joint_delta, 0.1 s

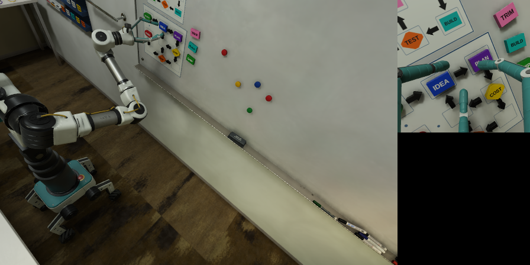R joints 77 14 -60 106 -20 -98 -153, 759 -78 1254, 95 -30 3, -14 -54 -83, 54, tips 0 -33 199, 29 16 200, -29 17 199. Torso joints 255. Base. Camera 22 -830 1819, 55 26 -79, 63 -76 19

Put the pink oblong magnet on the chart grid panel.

R516560530486521521479499t500500500i500500500m500500500 B500500500
